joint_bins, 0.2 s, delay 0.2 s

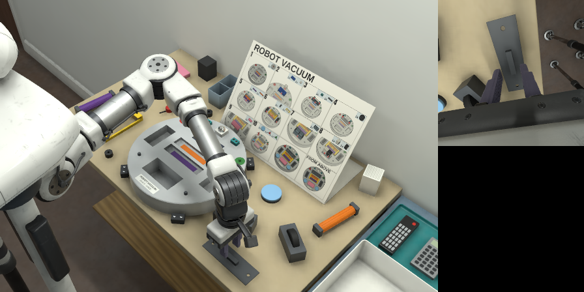R joints -2 98 96 122 86 81 -20, 455 -351 853, 0 0 -100, -99 15 0, 32. Torso joints 606. Base. Camera -98 -742 1906, 55 42 -72, 61 -79 0

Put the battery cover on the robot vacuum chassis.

128 128 128 128 128 128 128 74 128 128 128 128
